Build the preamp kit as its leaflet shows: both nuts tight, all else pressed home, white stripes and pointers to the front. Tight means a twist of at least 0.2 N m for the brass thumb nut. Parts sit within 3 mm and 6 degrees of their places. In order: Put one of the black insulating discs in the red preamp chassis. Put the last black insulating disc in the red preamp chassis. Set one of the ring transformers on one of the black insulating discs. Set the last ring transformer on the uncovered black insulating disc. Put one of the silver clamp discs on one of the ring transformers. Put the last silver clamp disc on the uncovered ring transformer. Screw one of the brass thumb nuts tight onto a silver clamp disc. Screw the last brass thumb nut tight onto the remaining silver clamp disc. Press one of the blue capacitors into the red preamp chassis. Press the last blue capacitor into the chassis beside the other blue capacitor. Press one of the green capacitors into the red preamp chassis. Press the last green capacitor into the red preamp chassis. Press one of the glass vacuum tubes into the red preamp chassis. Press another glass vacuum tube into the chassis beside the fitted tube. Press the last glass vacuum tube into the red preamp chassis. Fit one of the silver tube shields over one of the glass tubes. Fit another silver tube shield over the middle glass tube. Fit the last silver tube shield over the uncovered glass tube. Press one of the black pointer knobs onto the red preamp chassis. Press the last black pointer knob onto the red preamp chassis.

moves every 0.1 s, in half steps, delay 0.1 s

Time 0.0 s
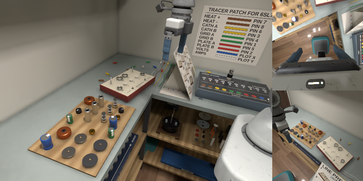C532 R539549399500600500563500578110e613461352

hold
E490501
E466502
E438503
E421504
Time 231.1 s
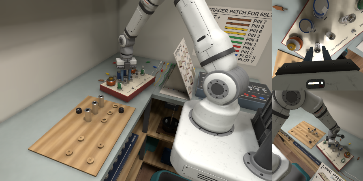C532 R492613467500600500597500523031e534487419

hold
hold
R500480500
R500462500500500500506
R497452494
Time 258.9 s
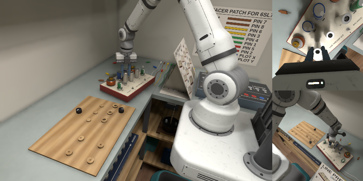C532 R492607467500600500598500520026e536484417

R500510500
hold
hold
hold
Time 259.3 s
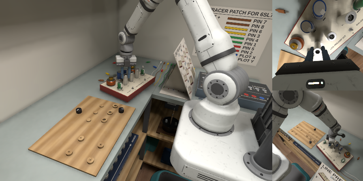C532 R492610467500600500598500520026e535485418

R501508499
R501516499
R500520500
R500520500
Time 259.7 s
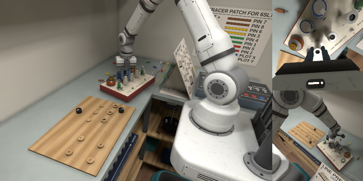C532 R492611467500600500598500520026e534486418

R500522500
hold
hold
hold
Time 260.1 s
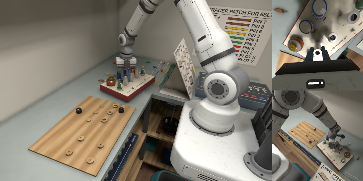C532 R492612467500600500598500520027e534486419

R501504499
R501498499
R501496499
hold
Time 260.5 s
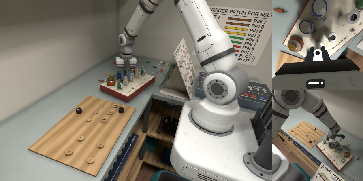C532 R492612467500600500598500520026e534486419

hold
R501496499500500500511
hold
hold
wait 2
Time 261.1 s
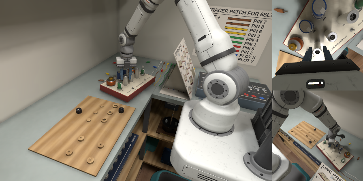C532 R492612467500600501598500520037e534486418

hold
R500478500
R500458497
R499452483
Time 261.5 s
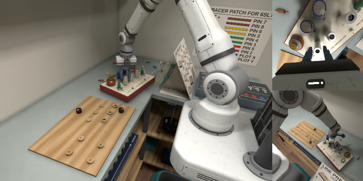C532 R492609467500600500598500520037e535485418

R499462462499498499500
R496482429499494499500
R495502404500492500500
R495516393500490500500
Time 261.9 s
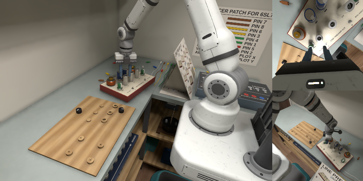C532 R491603456500600500597500523037e538479410

R496526391500488500500
R496534394499488501500
R497538395499488501500
R499544400500490500500
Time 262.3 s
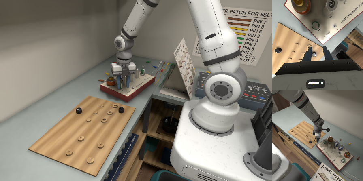C532 R490609432500600500595500531037e536476400

R497548408499490499500
R497546432497492500500
R498538458
R500522479
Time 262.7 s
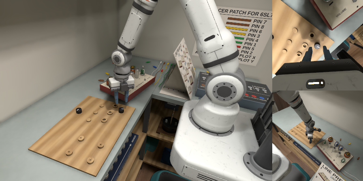C532 R489619415500600500593500537037e529478395

R501506493500500500500
hold
hold
R500524503
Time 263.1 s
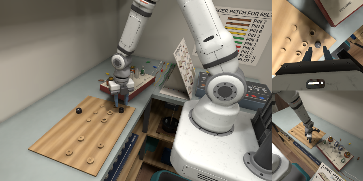C532 R489621413500600500593500537037e527479394

R500546506
R499546504
R499534501
R501518499
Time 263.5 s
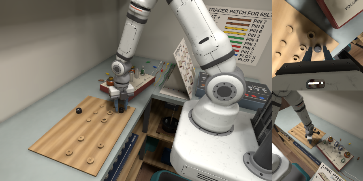C532 R489629414500600500593500537037e521484397

hold
hold
R501498501500500500482
hold
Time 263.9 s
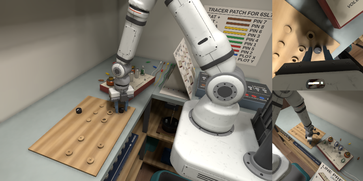C532 R489630414500600500593500537037e519485398

hold
hold
hold
hold
R500476503500500500490
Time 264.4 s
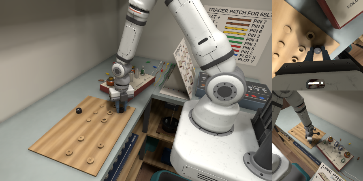C532 R489630414500600500593500537027e520485398

R503452508
R516438533500506500500
R528438558500512500500
R534448576500514500500
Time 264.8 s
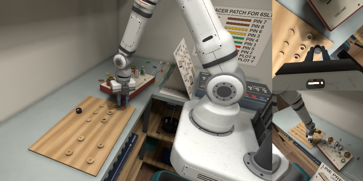C532 R491620419500600500594500534027e527480397

R537460584500516500500
R540472590500516500500
R543478593501516499500
R543484593501516499500
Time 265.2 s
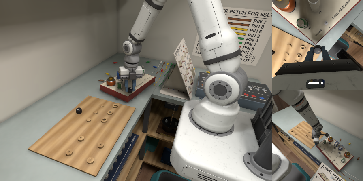C532 R500612438499600499597501523027e538476403

R543488593501516499500
R542494594501516499500
R542496594501516499500
R542500594500516500500
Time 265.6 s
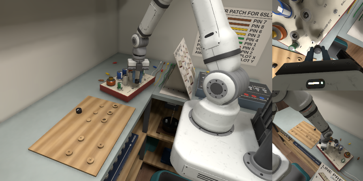C532 R510610458500600499599500511027e544477412

R542502594500516500500
R543508593501514499500
R540514587503514500500
R530520565
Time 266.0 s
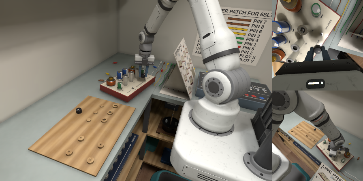C532 R519611478500600499600500500027e548482422

R519520542501504499500
R507512519501502499500
R500504506
hold
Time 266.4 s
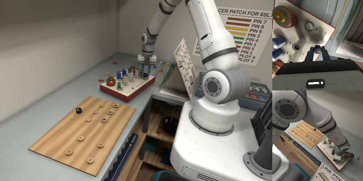C532 R523614486500600500600500496027e549486429

hold
R500510500
R500518500
R500520500
R500516500
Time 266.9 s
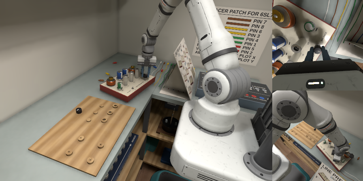C532 R523616486500600500600500496027e549487431

R500510500
R500506500
hold
hold
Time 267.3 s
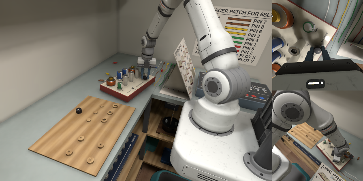C532 R523619486500600500600500496027e548489432

R500508500
R500516500
R500518500
R500518500
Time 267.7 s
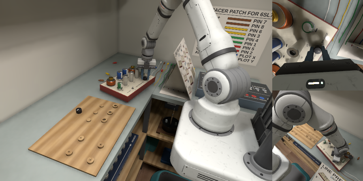C532 R523620486500600500600500496027e548490433

R500518500
hold
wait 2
R500506500
R500498500
